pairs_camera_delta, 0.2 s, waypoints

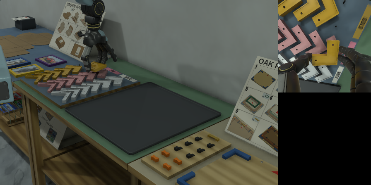R -209 -137 1851, 1 91 42, 60 -34 72, 82, tips 0 -53 176, 30 51 178, 0 52 178, -30 108 169. Base. Camera 693, 1 -92 -40

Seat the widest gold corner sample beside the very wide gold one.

position x=+0 y=-2 z=-1 grip=-15 thumb thumb_x=+0 thumb_y=+3 thumb_z=+0 index index_x=+0 index_y=-3 index_z=+0 middle middle_x=+0 middle_y=-4 middle_z=+0 ring ring_x=+0 ring_y=+0 ring_z=+0 | base forward=+0 left=+0 turn_left=+0.0
